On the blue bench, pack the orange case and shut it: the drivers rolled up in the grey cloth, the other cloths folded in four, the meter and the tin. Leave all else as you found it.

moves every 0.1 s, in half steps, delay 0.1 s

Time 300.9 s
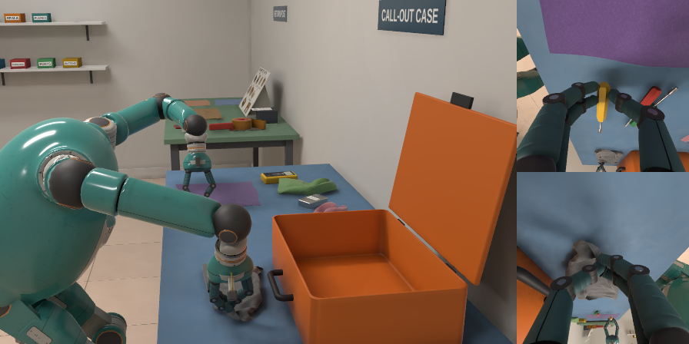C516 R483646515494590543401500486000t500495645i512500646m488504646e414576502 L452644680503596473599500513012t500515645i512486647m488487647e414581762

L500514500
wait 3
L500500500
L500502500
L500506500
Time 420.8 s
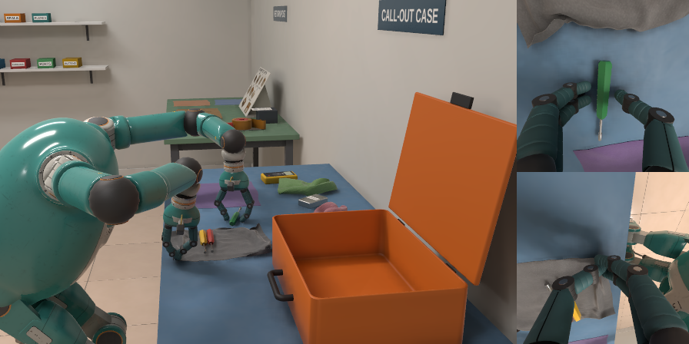C516 R447649588484597519402486487000t500497645i512496644m488504647e430586507 L480651660500600500401500517033t500526645i512475646m488475646e447590727

hold
hold
Lm500499501
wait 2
Lt500498500i500502500m500502500
Lt500496500i500504500m500505500
hold
Lt500496500i500504500m500505500
Lt500496500i500504500m500505500
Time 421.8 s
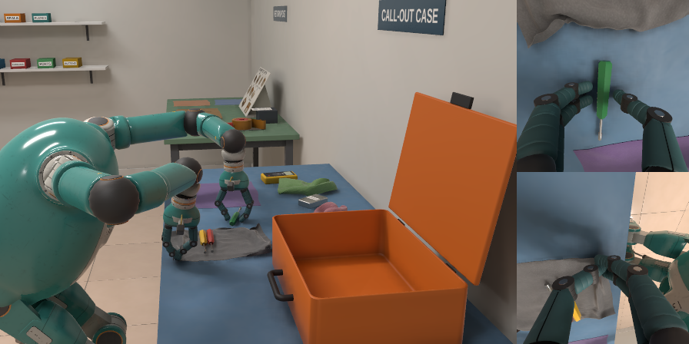C516 R447649588484597519402486487000t500497645i512496644m488504647e430586507 L481651660500600500401500517027t500523645i512478646m488478647e447590727

Lt500496500i500504500m500505500
Lt500496500i500504500m500505500
Lt500496500i500504500m500505500
Lt500496500i500504500m500505500
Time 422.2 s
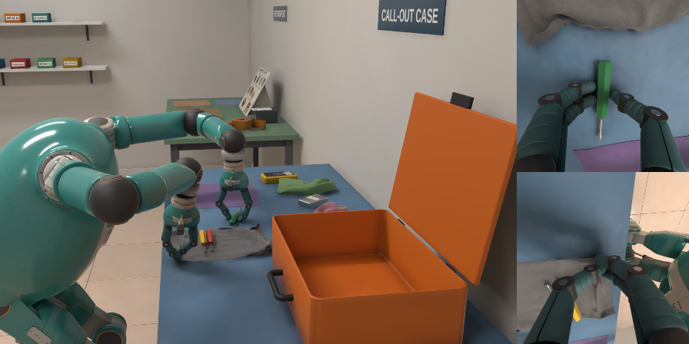C516 R447649588484597519402486487000t500497645i512496644m488504647e430586507 L481651660500600500401500517018t500518645i512482646m488483647e447590727

Lt500501500i500504500m500500499
Lt500497499i500502500m500504499
Lt500491497i500505498m500507497
Lt500486494i500508496m500510496
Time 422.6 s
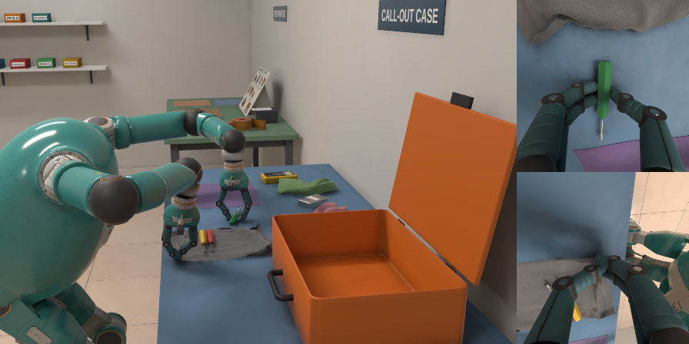C516 R447649588484597519402486487000t500497645i512496644m488504647e430586507 L480651660500600500401500517016t500518646i512485647m488484647e447590727

Lt500487495
Lt500487495i500509497m500511497
hold
hold
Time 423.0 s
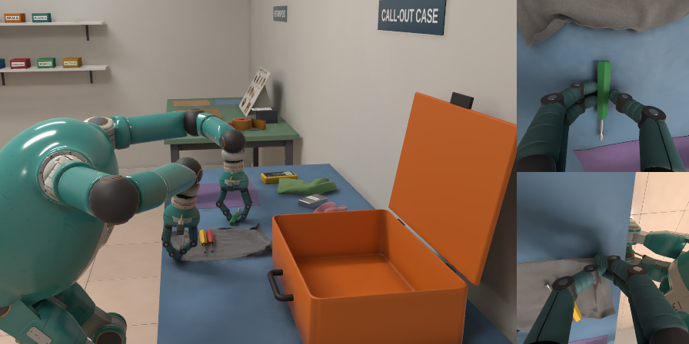C516 R447649588484597519402486487000t500497645i512496644m488504647e430586507 L480651660500600500401500517014t500516645i512485646m488485646e447590727

L500502500
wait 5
L500500500
hold
hold
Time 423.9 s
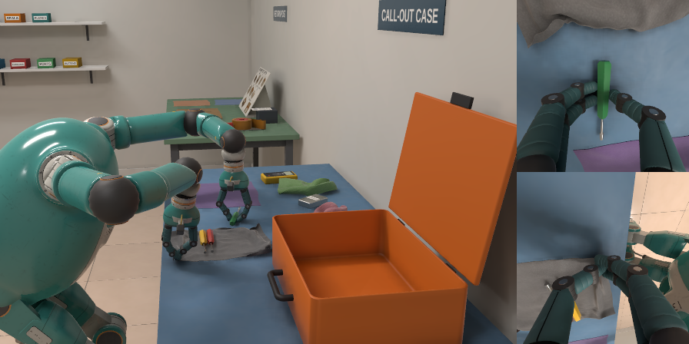C516 R447649588484597519402486487000t500497645i512496644m488504647e430586507 L480651660500600500401500517014t500516645i512485646m488485647e447590727

L500496500
L500490500
L500486500
L500486500
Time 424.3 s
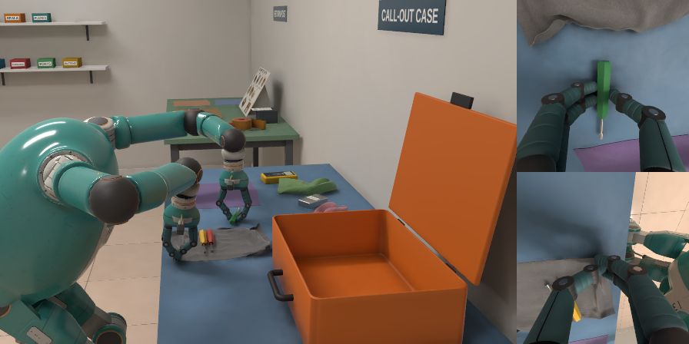C516 R447649588484597519402486487000t500497645i512496644m488504647e430586507 L480650660500600500401500517014t500516645i512485646m488485647e447589727

L500486500
L500486500500498500500
L498480498500488500500
L498472494500478500500
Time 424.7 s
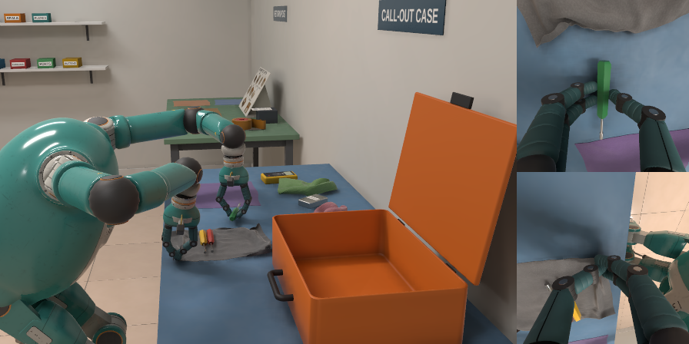C516 R447649588484597519402486487000t500497645i512496644m488504647e430586507 L480647660500600500401500516014t500516645i512485646m488485647e447588727

L498470492500476500500
L498470492500474500500
L498470494500474500500
L496472494500474500500
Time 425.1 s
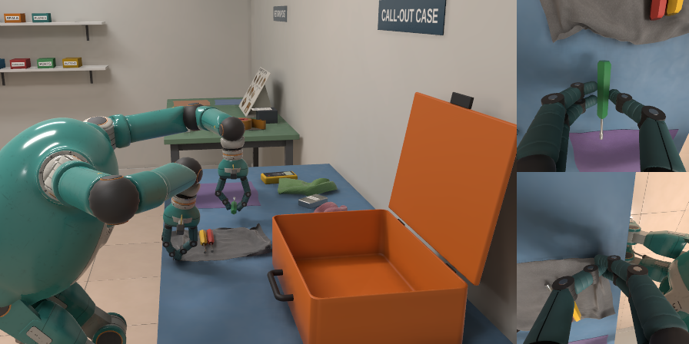C516 R447649588484597519402486487000t500497645i512496644m488504647e430586507 L480640658500600500400500498014t500516645i512485646m488485647e447585725

L496482492500472500500
L497492490500468500500
L497496488500466502500
L495498488500466502500
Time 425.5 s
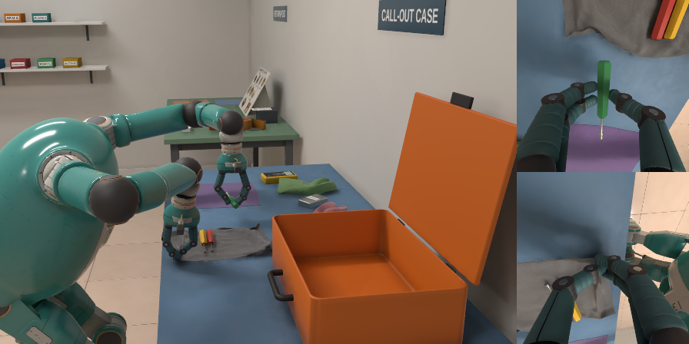C516 R447649588484597519402486487000t500497645i512496644m488504647e430586507 L479636657500600500403500476014t500516645i512485646m488485647e447582724

L495498488500466500500
L497496488500466498500
L497496488500466500500
L495498488500466500500e500488494
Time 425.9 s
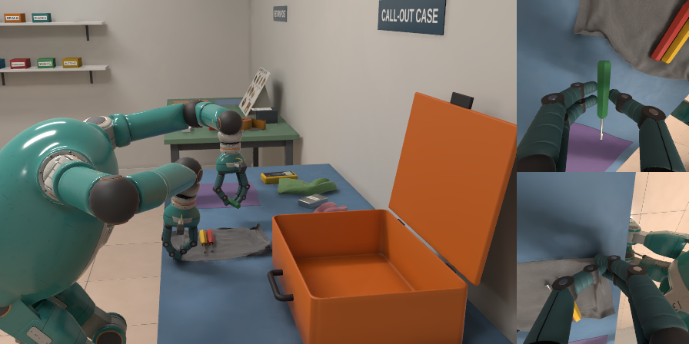C516 R447649588484597519402486487000t500497645i512496644m488504647e430586507 L478636654500600500412500452014t500516645i512485646m488485647e448581722

L495498488500466500500
L497496488500466500500
L497496488500466500500
L497496488500468500500
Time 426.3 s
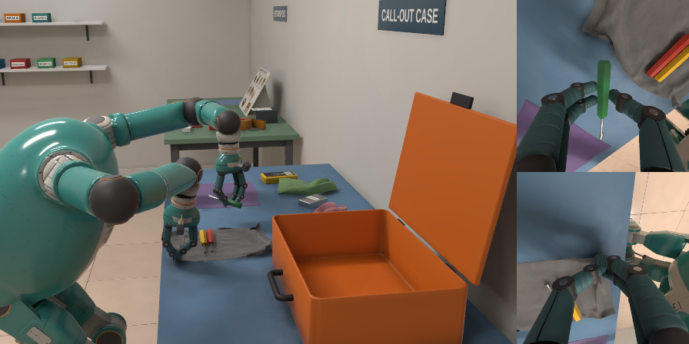C516 R447649588484597519402486487000t500497645i512496644m488504647e430586507 L478635651500600500428500430014t500516645i512485646m488485647e448580720

L495498488500468500500
L495498490500466500500
L497498490498466500500
L497496488498466500500
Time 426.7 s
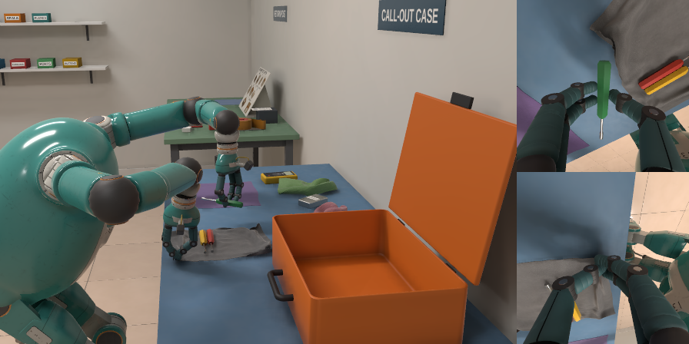C516 R447649588484597519402486487000t500497645i512496644m488504647e430586507 L476634649500600500448500414014t500516645i512485646m488485647e449579718

L495498486500466500500
L493500484500466500500
L493502484500466500500
L493502486500466500500
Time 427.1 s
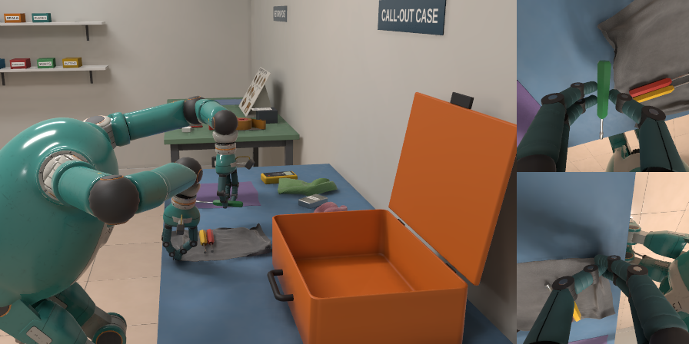C516 R447649588484597519402486487000t500497645i512496644m488504647e430586507 L475634646500600500472500404014t500516645i512485646m488485647e449578716

L493500486500466500500
L493500486500466500500
L493502486500466500500
L495502486500468502500e501490488
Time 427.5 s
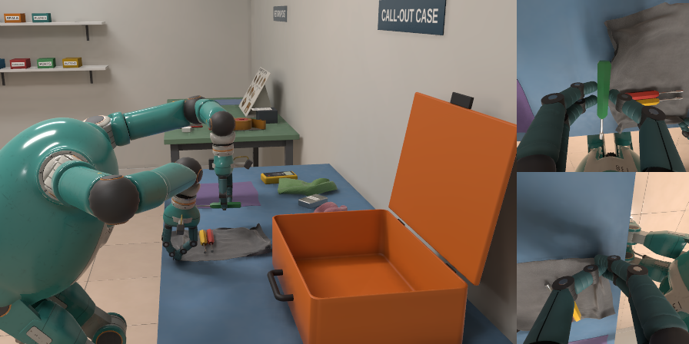C516 R447649588484597519402486487000t500497645i512496644m488504647e430586507 L474634642500600500498500400014t500516645i512485646m488485647e450577713

L495500484500468502500t500488495m500511495
L493500484500466500500
L493502486500466500500
L493502486500466500500
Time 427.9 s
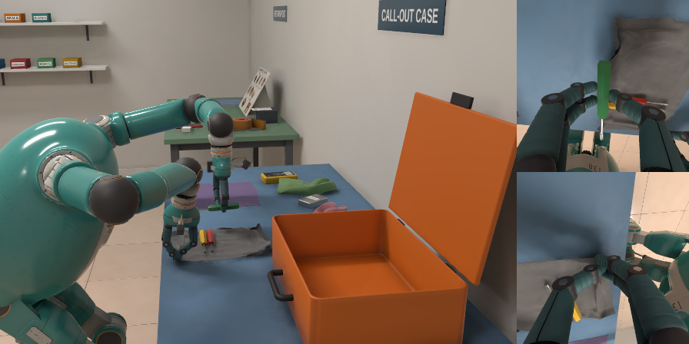C516 R447649588484597519402486487000t500497645i512496644m488504647e430586507 L472635639500600500524500403014t500516645i512485646m488486647e450576711

L495500486500466500500
L493500484500466500500
L493502484500466500500
L493502486500466500500
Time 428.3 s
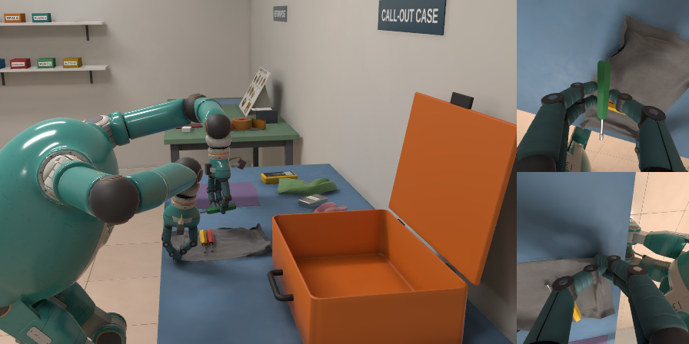C516 R447649588484597519402486487000t500497645i512496644m488504647e430586507 L471635636500600500548500412014t500516645i512485646m488485647e451575708

L493502486500466500500
L491502485500468500500
L491504485498468500500
L491504487498466500500
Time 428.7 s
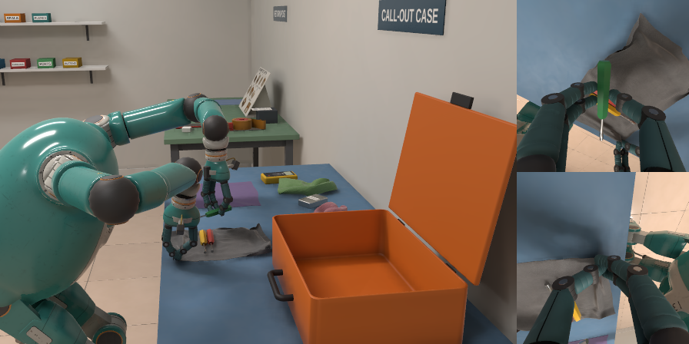C516 R447649588484597519402486487000t500497645i512496644m488504647e430586507 L469635632500600500569500428014t500516645i512485646m488486647e451574705

L491502487500466500500
L489502485500466500500
L489504485500468500500
L491504487500468500500
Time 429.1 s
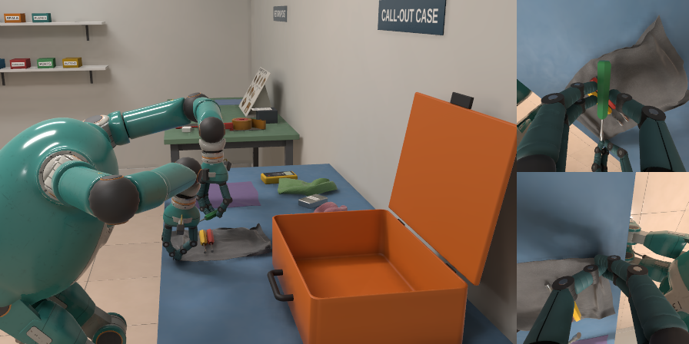C516 R447649588484597519402486487000t500497645i512496644m488504647e430586507 L467636629500600500585500448014t500516645i512485646m488486647e451573703

L491504487500466500500
L491504487500466500500e499490488
L491504485500468500500e499490484
L491502485500468500500e499492486
